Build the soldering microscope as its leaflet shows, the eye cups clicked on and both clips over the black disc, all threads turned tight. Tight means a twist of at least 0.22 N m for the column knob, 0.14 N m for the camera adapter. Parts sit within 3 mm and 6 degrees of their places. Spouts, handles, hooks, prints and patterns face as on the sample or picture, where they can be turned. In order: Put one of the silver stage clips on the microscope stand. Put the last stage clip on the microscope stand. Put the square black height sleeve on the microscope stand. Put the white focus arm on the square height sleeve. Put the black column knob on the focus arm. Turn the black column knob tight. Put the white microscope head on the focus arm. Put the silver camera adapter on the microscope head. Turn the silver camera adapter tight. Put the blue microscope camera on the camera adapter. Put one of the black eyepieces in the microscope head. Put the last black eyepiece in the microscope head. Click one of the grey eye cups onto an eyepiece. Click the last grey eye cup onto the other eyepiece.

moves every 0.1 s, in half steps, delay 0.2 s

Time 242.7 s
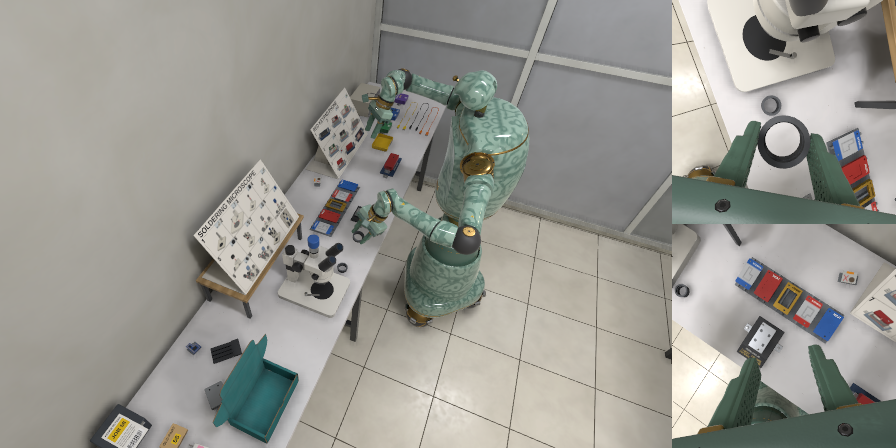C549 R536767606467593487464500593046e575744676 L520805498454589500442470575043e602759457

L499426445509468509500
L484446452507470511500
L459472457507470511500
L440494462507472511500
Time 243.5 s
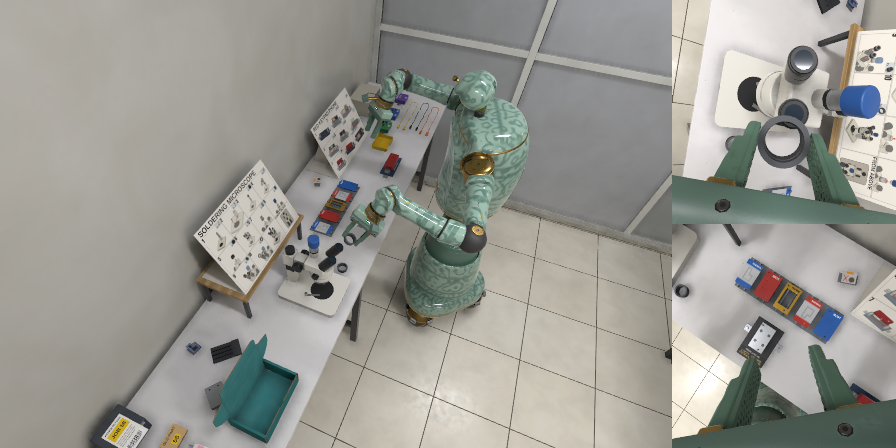C549 R536767606467593487464500593046e575744676 L509786477444582488421451538043e606756455

hold
hold
L494506497
L487512494502500500500
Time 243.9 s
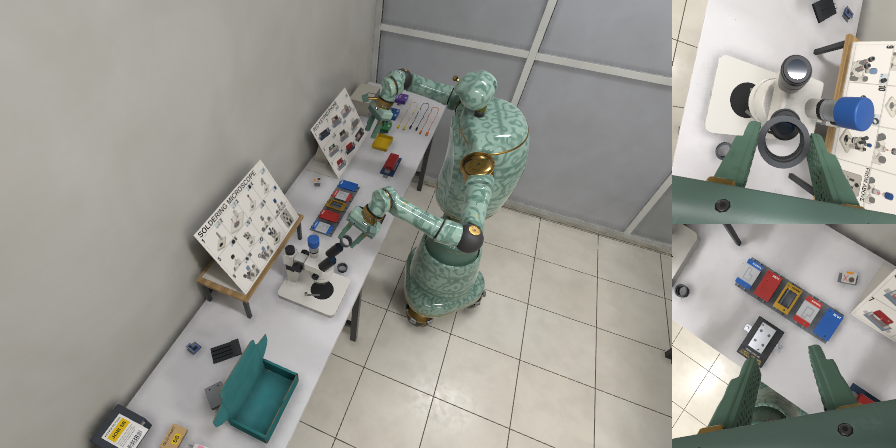C549 R536767606467593487464500593046e575744676 L507786476442580486421450536043e603757456

L485516494
L485516494502502500500
L488514499
L492512503
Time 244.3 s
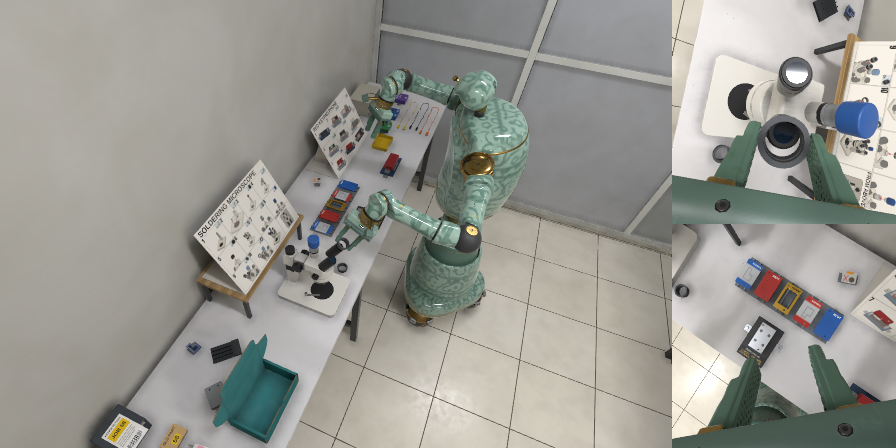C549 R536767606467593487464500593046e575744676 L504789475442581486421450535043e602757456

L494512503
L494510503
hold
L498504502
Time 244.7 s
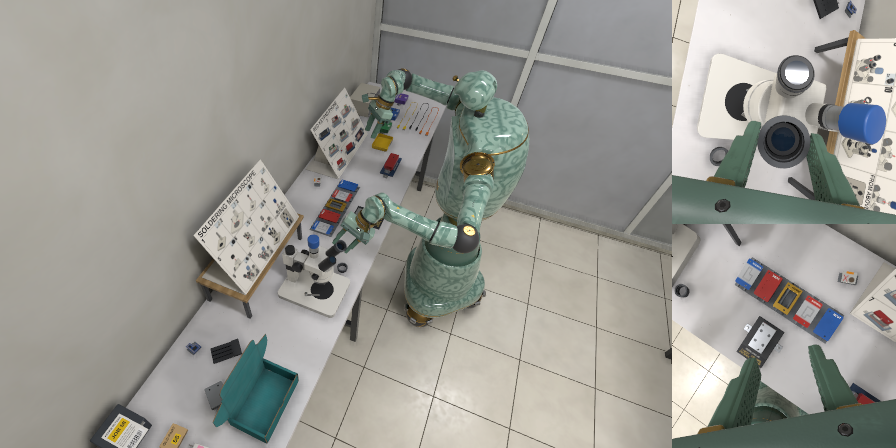C549 R536767606467593487464500593046e575744676 L502792475442581487421449536043e601758457

L498504502500500500500
hold
L498506502
hold
L496510503
L494514503
L493516505
L491516505
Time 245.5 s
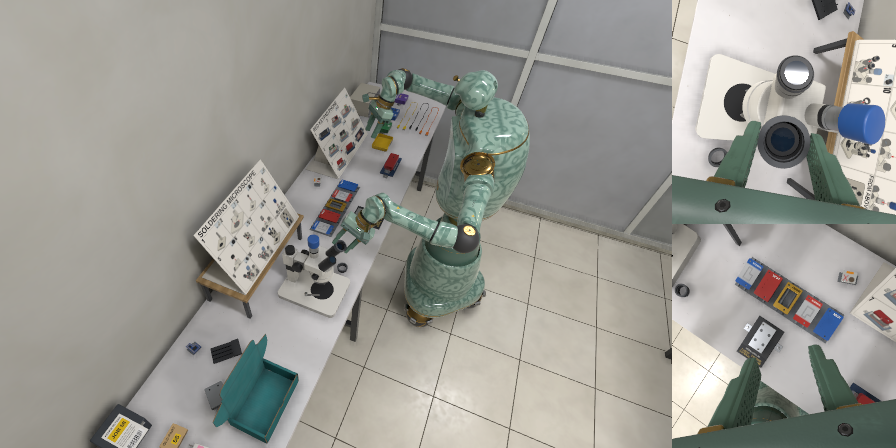C549 R536766606466593487464500593046e575744676 L502792475442580487422449535043e600758457

hold
hold
L498508502
L500502500502502498511
L500500502
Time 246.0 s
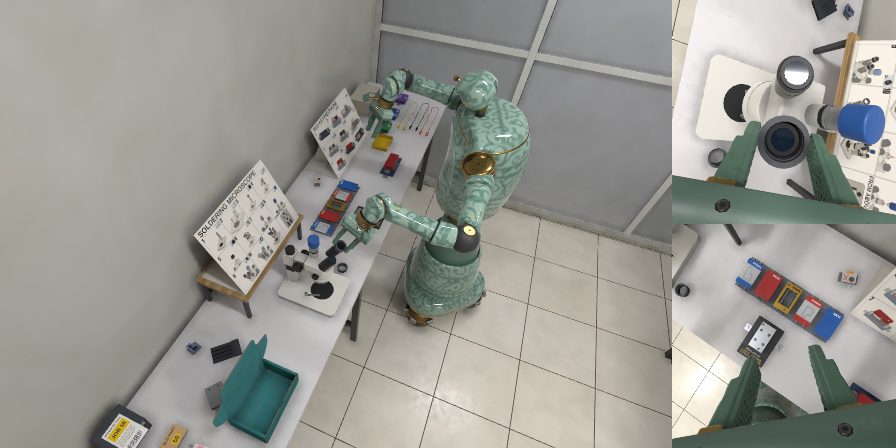C549 R536766606466593487464500593046e575744676 L502792475442580486422449535043e600759457

L500500502
hold
hold
L504492497
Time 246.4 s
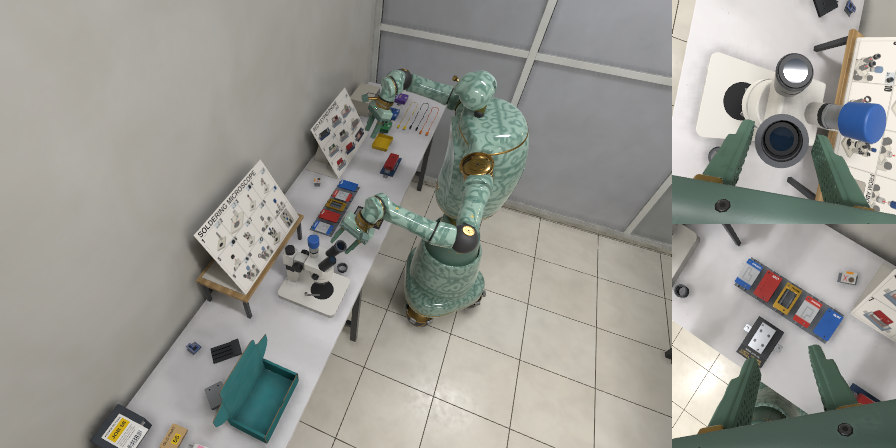C549 R536767606467593487464500593046e575744676 L501792476442581488422449536054e600759457

L505486493
L507482491
L509480489
hold
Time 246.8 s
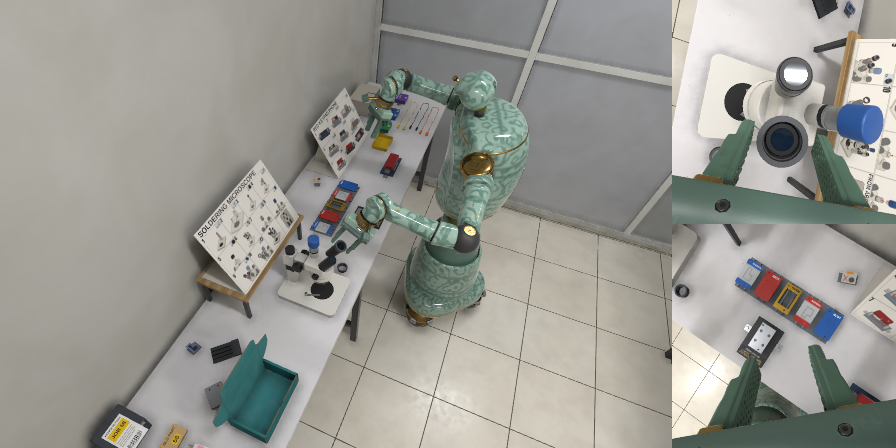C549 R536767606467593487464500593046e575744676 L502791475442581488422449536054e601758457

L502496498
hold
hold
L502498500500500500478
hold
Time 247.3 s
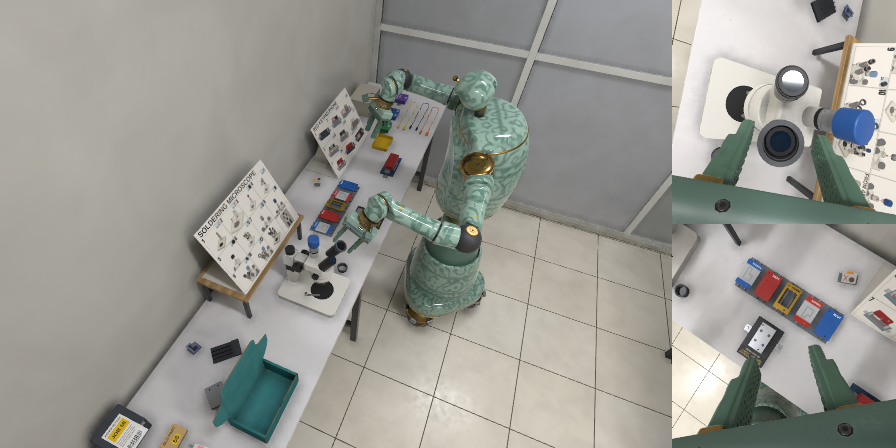C549 R536767606467593487464500593046e575744676 L503788473442581488422449535054e602757456

hold
L500500500
hold
L498506502
L496512503
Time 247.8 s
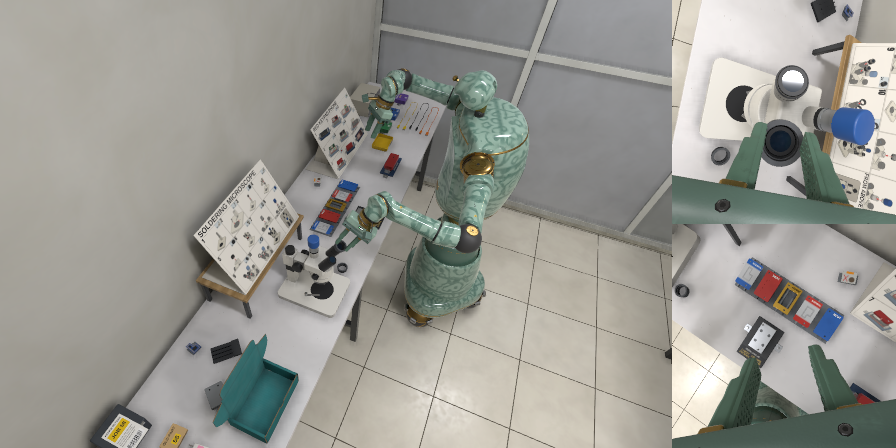C549 R536767606467593487464500593046e575744676 L503788473442581488422449535032e602757456

L493514505
L491518507
L487524506
L485530508500500498500e490500503
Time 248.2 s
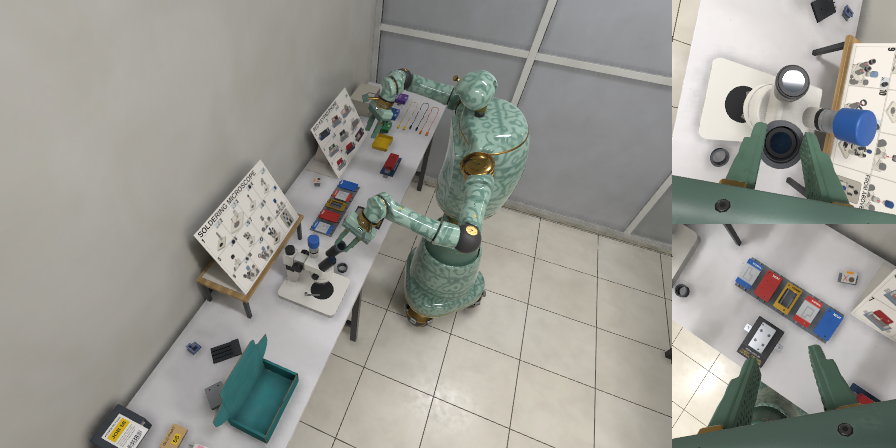C549 R536766606466593487464500593046e575744676 L503789473442580487422449535032e602758457

hold
hold
hold
hold
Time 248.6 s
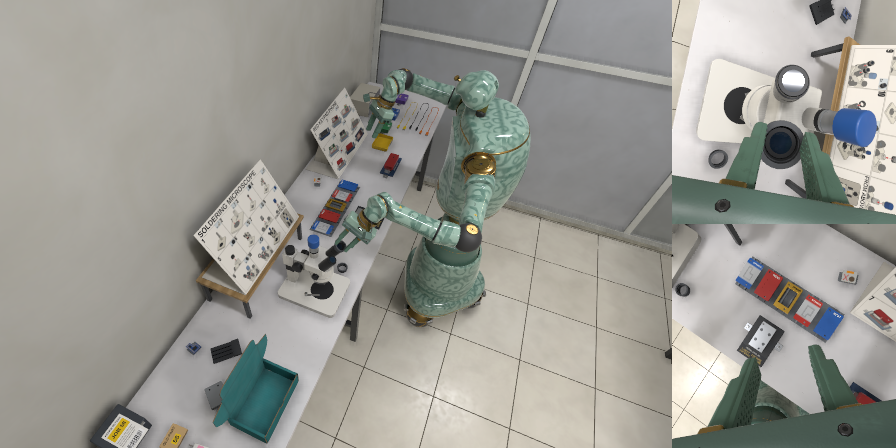C549 R537766606466593487464500593046e575744676 L503789474441580486422448535032e601757457

L492516503
L498504502
L508490501
L516478504
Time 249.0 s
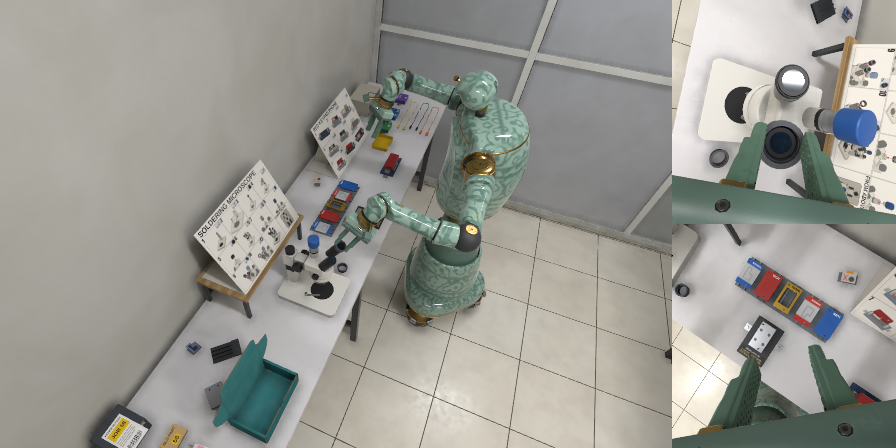C549 R536767606466593487464500593046e575744676 L503789474442580487422449535032e601757457

L518480514498504498500
L514498530497508496532
L510522554495512491500
L507540575494516487500
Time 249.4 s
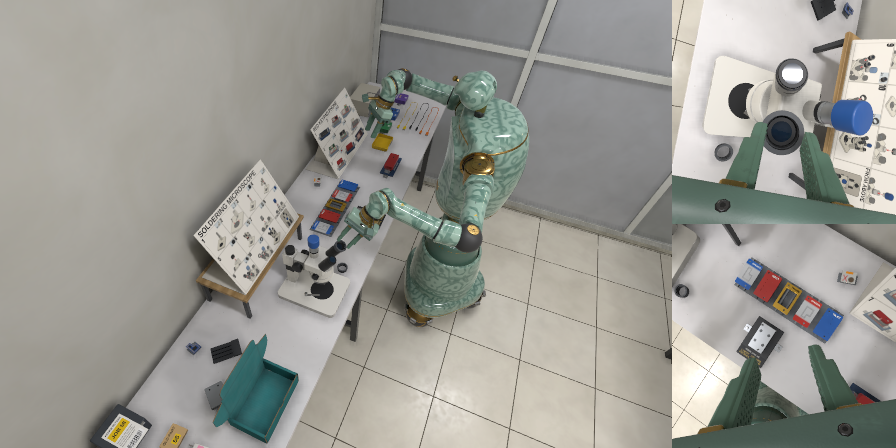C549 R536766606466593487464500593046e575744676 L505787476443581488422451538032e602757456

L507552594490522485500
L508560598488524484500
L506570583488524484500
L506586565486524482500
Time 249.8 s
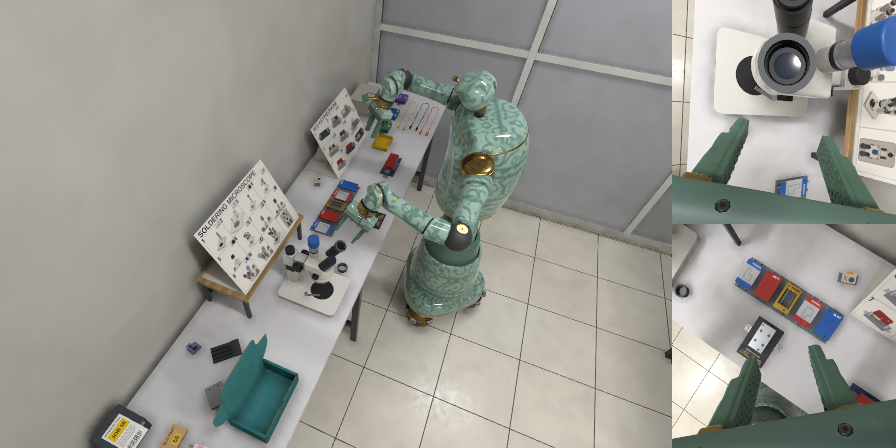C549 R536767606467593487464500593046e575744676 L507796493450586490423461551064e596759459

L505600541486524484500
L505610521486526486500e477530519
L505618507486526486500e482530518
L504620500485524488500
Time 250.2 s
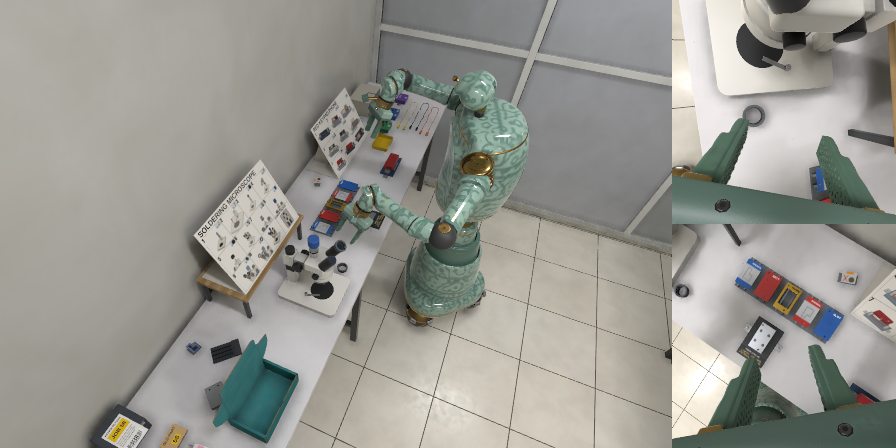C549 R536767606467593487464500593046e575744676 L507817506459590488430477568064e586765465

L504618499483524490500
L502608498485522490500
L502592498487518492500
L502570498489514495500
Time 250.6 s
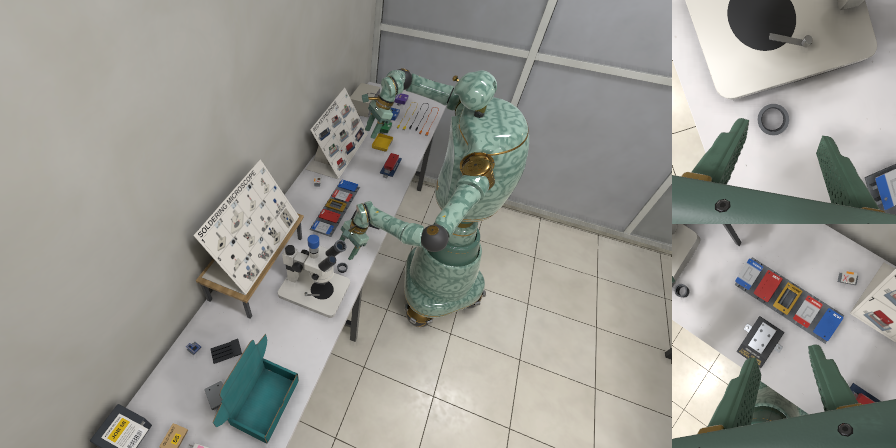C549 R536767606467593487464500593046e575744676 L508843506465592484443493582064e582773470

L502536500494508499500
L502510500
hold
hold
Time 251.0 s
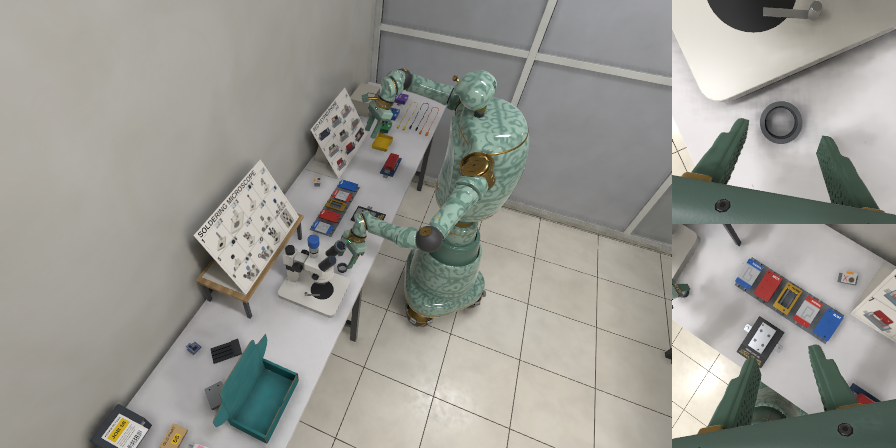C549 R536767606467593487464500593046e575744676 L508856506467592481450500587064e579779474

L498504498
L497512496
L493524493500500498500
L491530493
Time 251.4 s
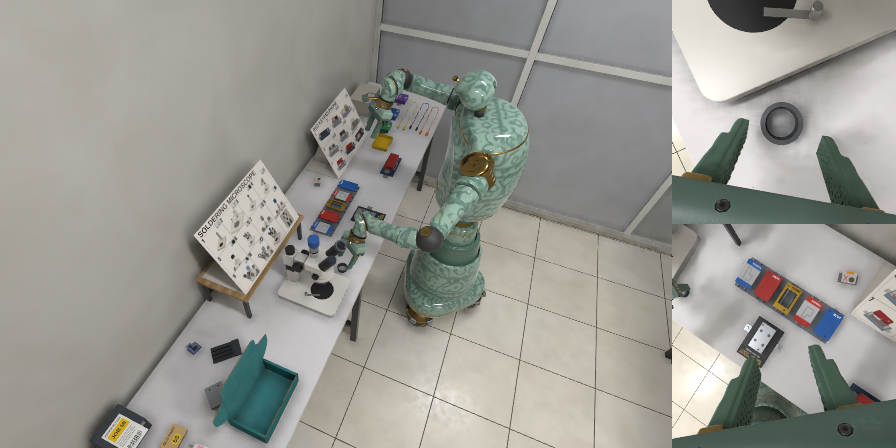C549 R536767606467593487464500593046e575744676 L508856506467592481450500587064e579779474

L491530493
L493526493
L496514498
L498502500
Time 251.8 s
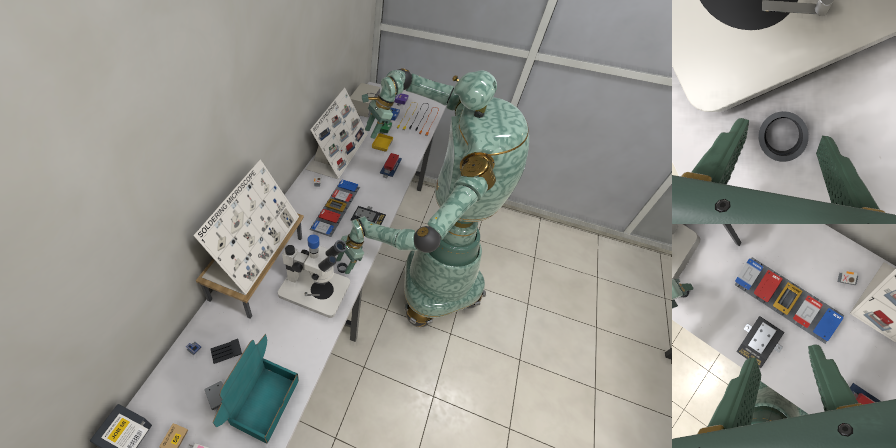C549 R536767606467593487464500593046e575744676 L506863504468593481450500587064e578782476

hold
hold
L500498500500500500460
L502500500500500500460
L502500500500500500460
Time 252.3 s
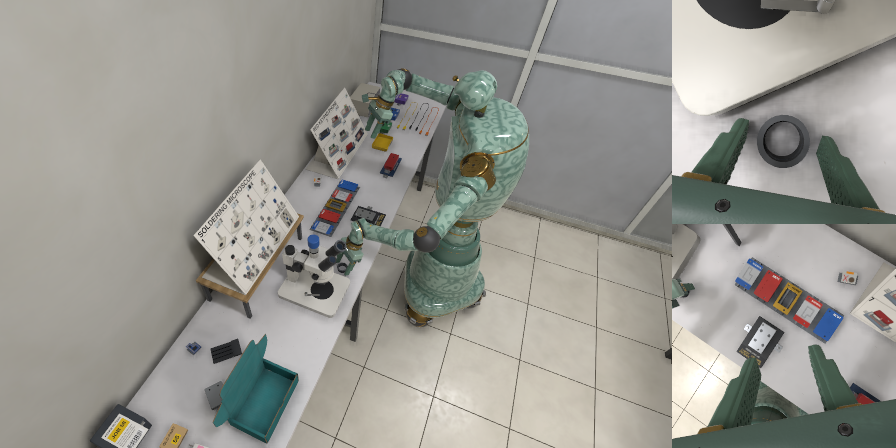C549 R536767606467593487464500593046e575744676 L505864504467593481450500587064e578783477

L502500500500500500490
L500500500500500500490
L500500500500500500490
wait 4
L500482500
L502464498
L504448497502498500500
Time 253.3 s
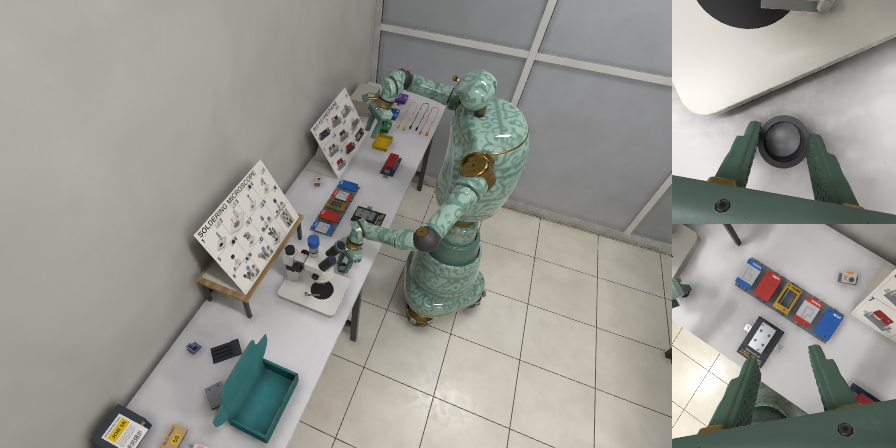C549 R536767606467593487464500593046e575744676 L505864504467593481450500587043e578783477

L511440493504496500500
L520432488506492503500
L526428483507490505500
L535414478509486505500
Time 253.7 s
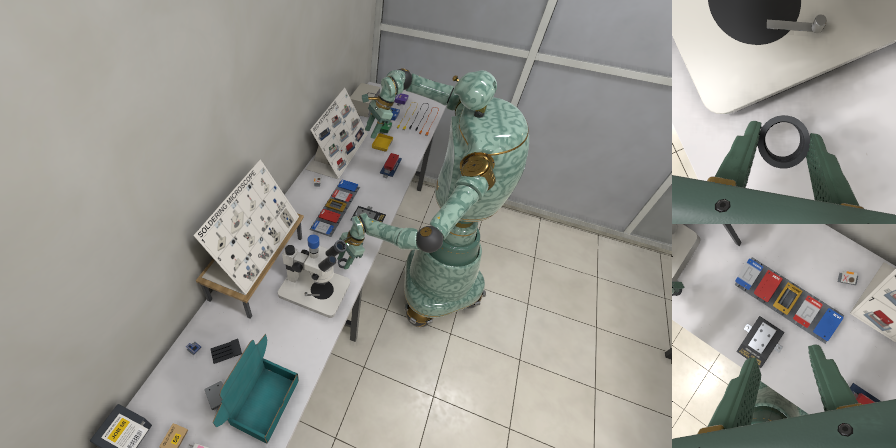C549 R536767606467593487464500593046e575744676 L506854503467593482449499586043e580778473

L542400473511484505500
L546394471511482507500
L546392471511482507500
L544390471511482507500
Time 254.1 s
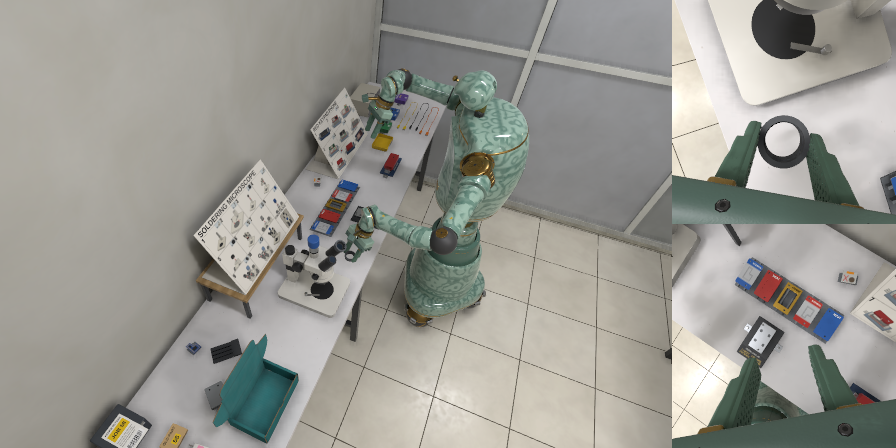C549 R536767606467593487464500593046e575744676 L514835498464592485441490580043e589769464

L544390471509482507500
L544392471509482509500
L542394469511482509500
L532400466511482509500
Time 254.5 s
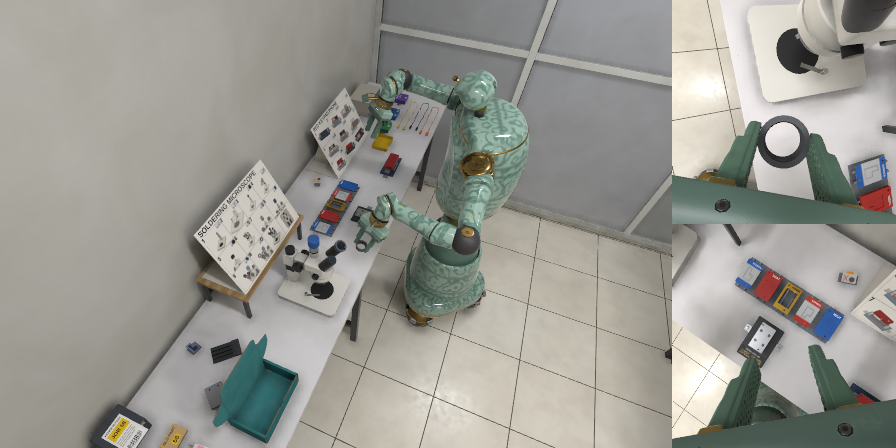C549 R536767606467593487464500593046e575744676 L524811492460591488432480570043e604759456

L515412464509482509500
L485432458509482511500
L458454450509482511500
L428474445509482511500
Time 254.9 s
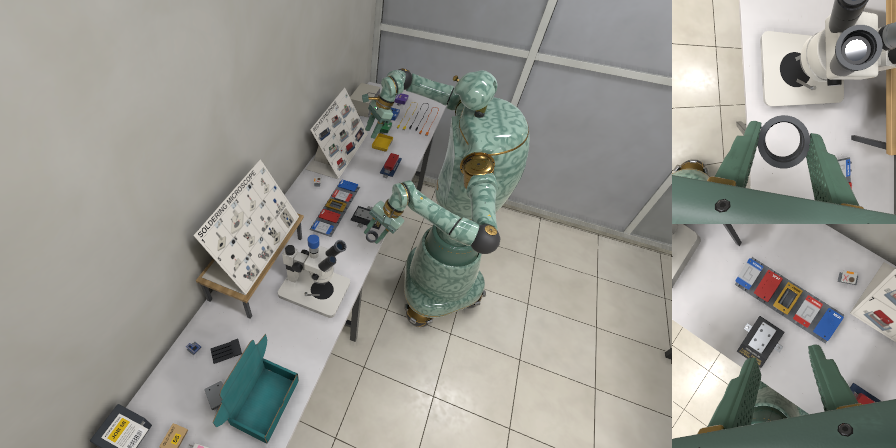C549 R536767606467593487464500593046e575744676 L531789485454588489425469559043e615754453

L409488440506482513500
L405496440504484513500
L412498445504484513500
L431500457505486511500
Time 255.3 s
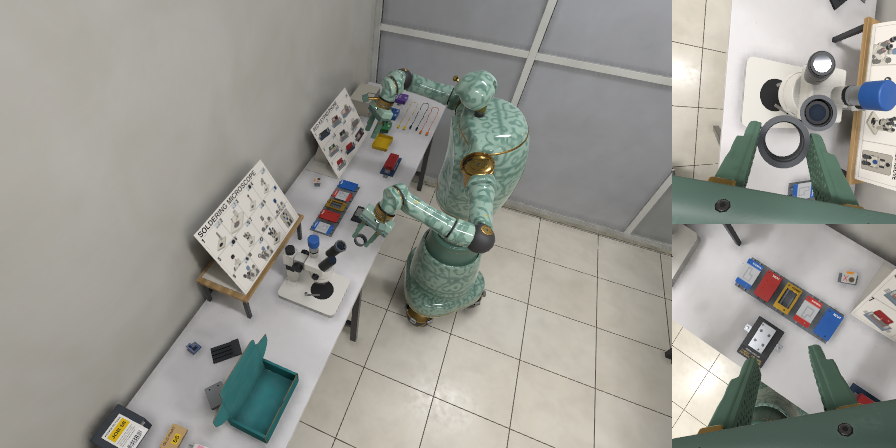C549 R536767606466593487464500593046e575744676 L517783473449585488421459546043e609755454

L451504470503490508500e473502509
L474514485499494508500e492498503
L491522495499496506500
L500516498
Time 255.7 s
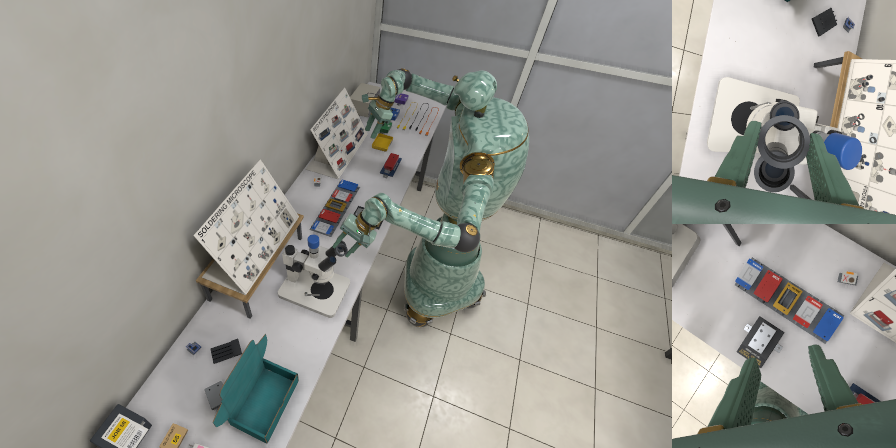C549 R536767606467593487464500593046e575744676 L501783463445582486420453536043e600757457

hold
hold
hold
L494506499
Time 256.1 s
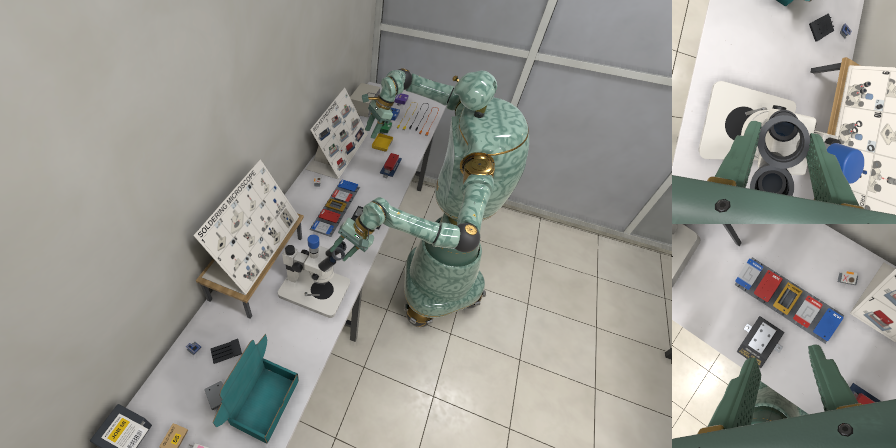C549 R536767606467593487464500593046e575744676 L500786462443581485421451535043e601757457

L489514495502498502500
L487518492
L487516494500500502500
L488514499
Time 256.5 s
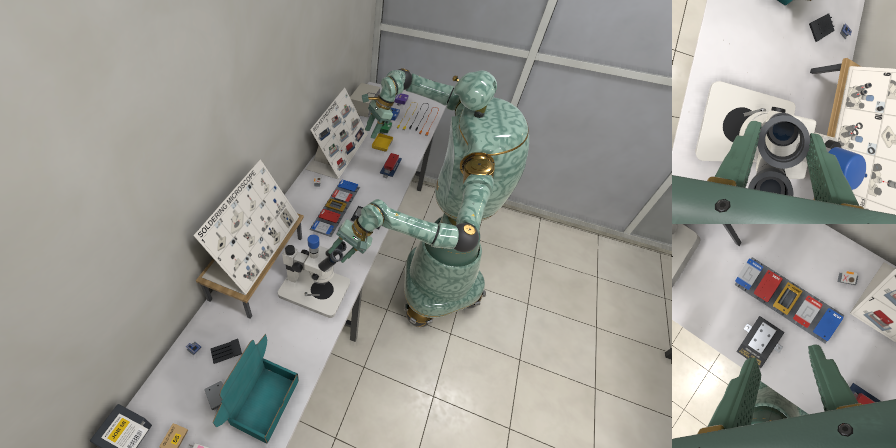C549 R536767606467593487464500593046e575744676 L498788461443581485421450534043e600757457

L492512503
L496512503
L496510503
hold
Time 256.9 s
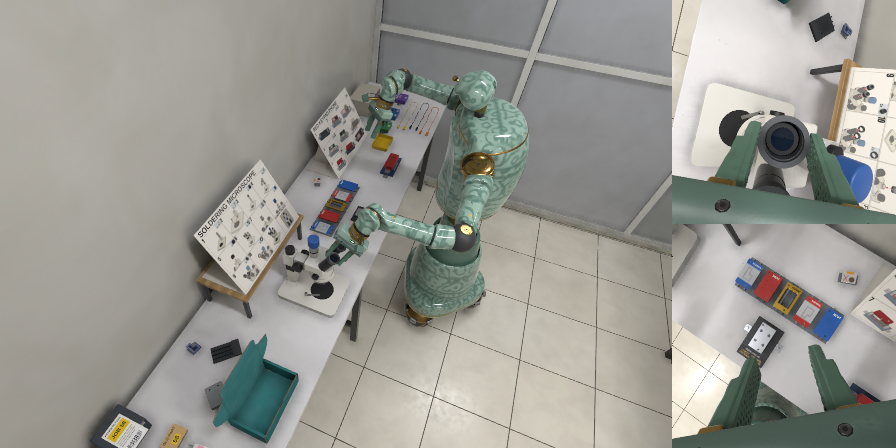C549 R536767606467593487464500593046e575744676 L496792461442580485421450535043e598758458

L498506502
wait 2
L496508501
L494510503
L494514503
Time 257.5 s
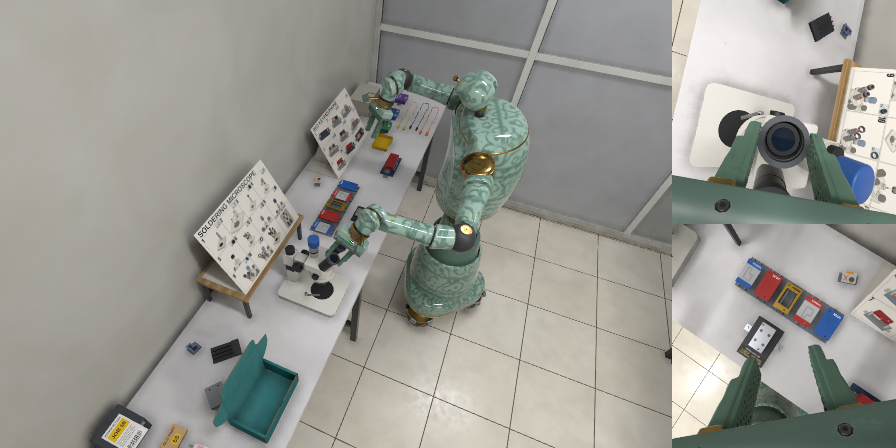C549 R536767606466593487464500593046e575744676 L496792461442580485421449534043e598758458

L491516505
hold
hold
hold
L496510501
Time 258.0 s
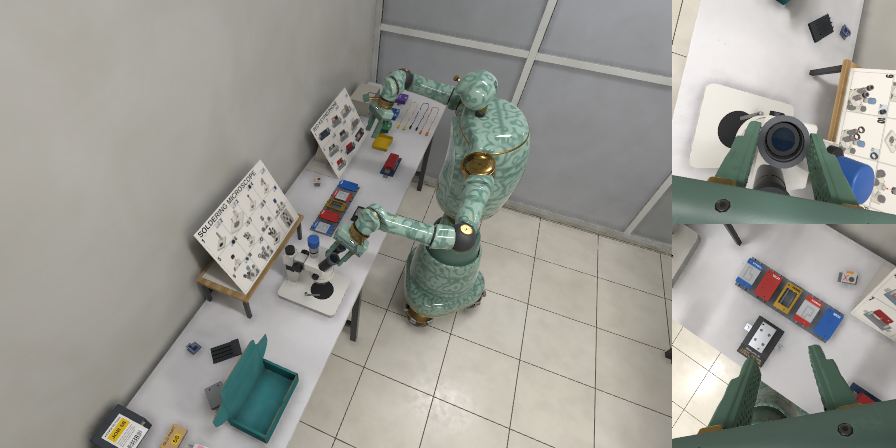C549 R536766606466593487464500593046e575744676 L496792461442580484421449534043e598759458

L498504500502502498511
L498502502
hold
hold
L504494499
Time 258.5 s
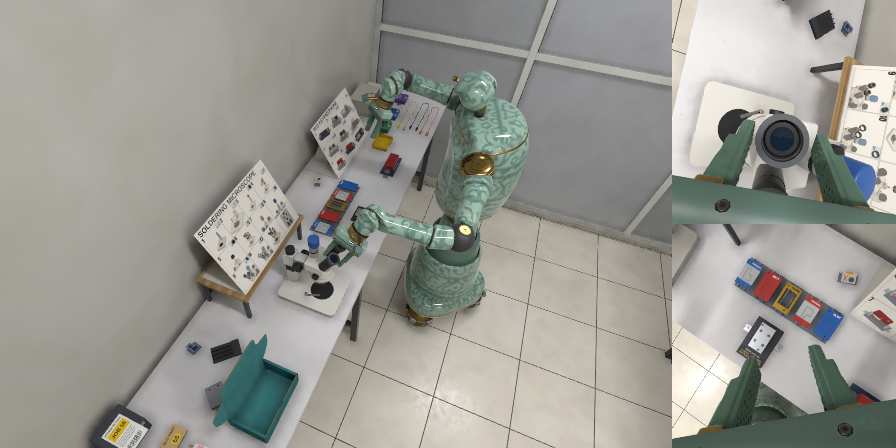C549 R536767606467593487464500593046e575744676 L495793462442580486421449535054e598759458

L505492495
L505488493
L507482491
L509480491
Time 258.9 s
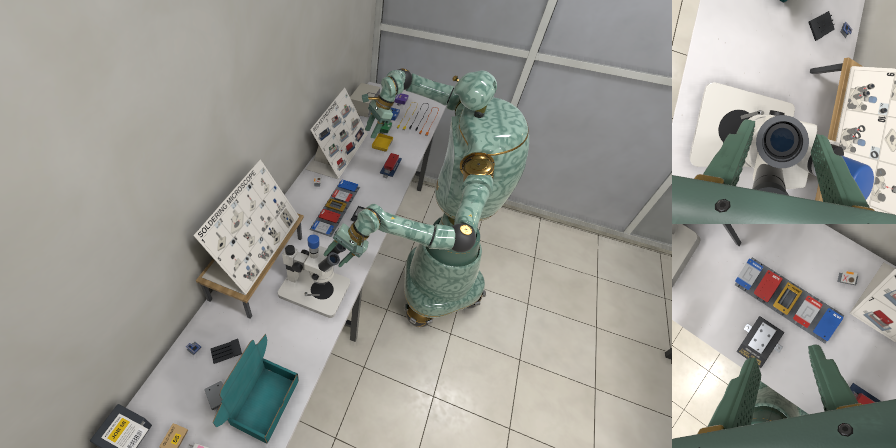C549 R536767606467593487464500593046e575744676 L496792461442580485421449535054e598758458

L507486495
hold
hold
L500500500
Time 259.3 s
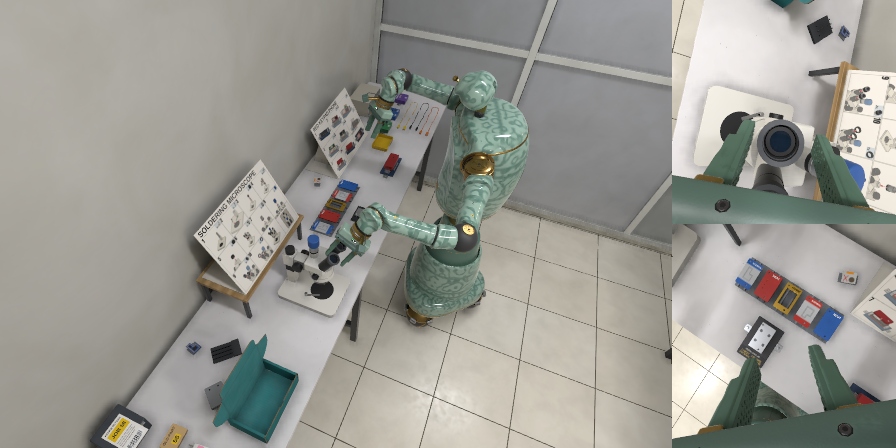C549 R536767606467593487464500593046e575744676 L497788459442580485421449535054e599758458

L502500500500500500478
hold
hold
hold
L500500500
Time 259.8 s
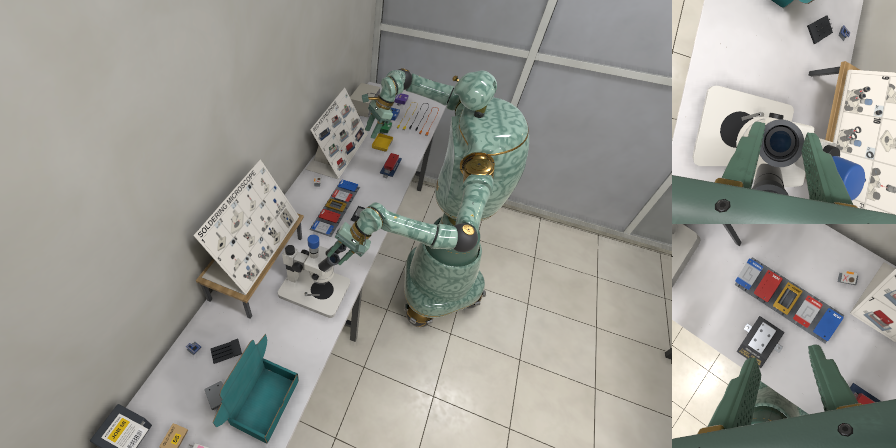C549 R536767606467593487464500593046e575744676 L497788459442580485421449535032e599758457

L498504502
L494512503
L492516503
L489522505
L487528506
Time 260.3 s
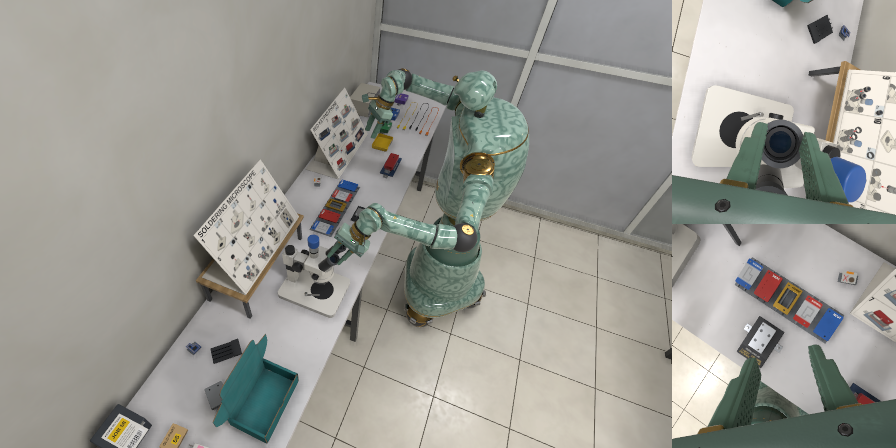C549 R536767606467593487464500593046e575744676 L497789459442580485421449534032e599758458

L485532508
L485532506
L485532506
hold
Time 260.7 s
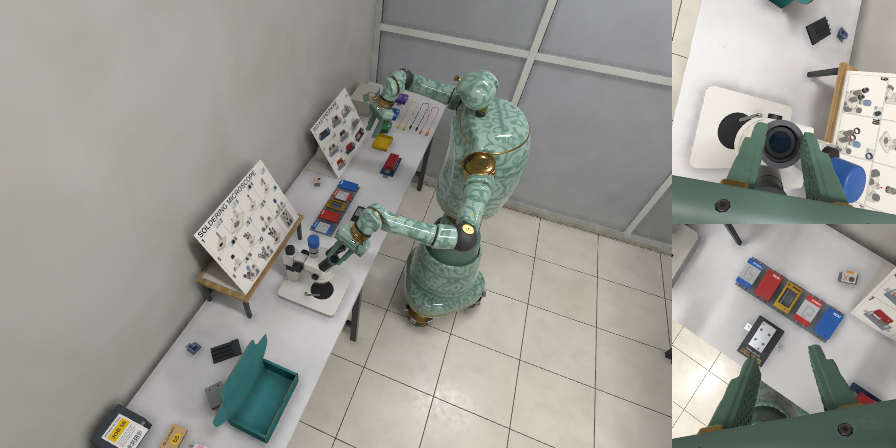C549 R537766606466593487464500593046e575744676 L496789459441579485422448534032e598758458

hold
L492520503
L498506500
L506492501
L516478502
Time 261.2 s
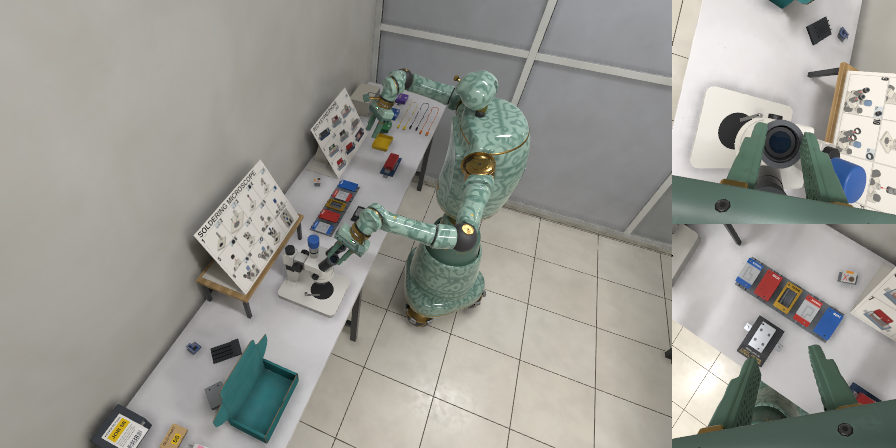C549 R536767606466593487464500593046e575744676 L496789459442580485421449535032e598758458

L528466505
L537462511500500500538
L546462516
L552462522500498502500
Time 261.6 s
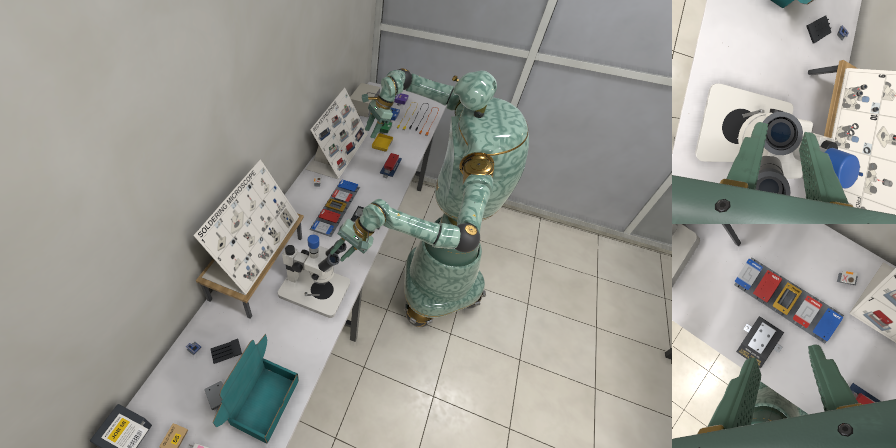C549 R536767606467593487464500593046e575744676 L500784461442580485421449535032e601757457

L549464524
L544470520
L525484511
hold
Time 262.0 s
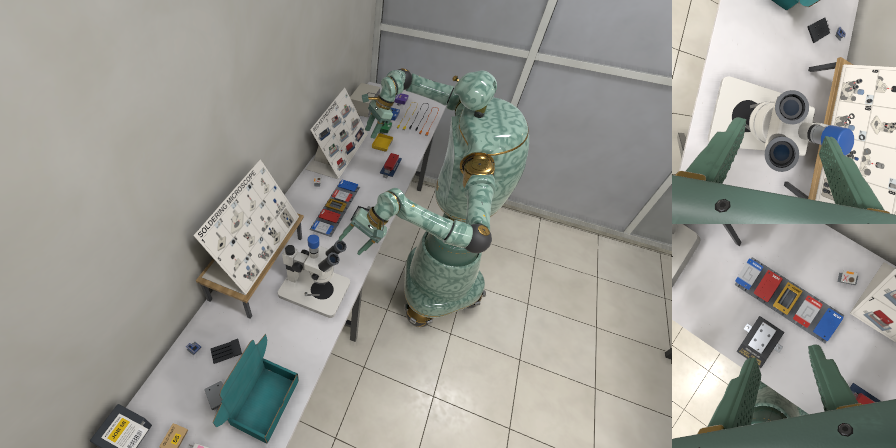C549 R536767606467593487464500593046e575744676 L511777465441579485421448534070e609755454

hold
hold
hold
hold
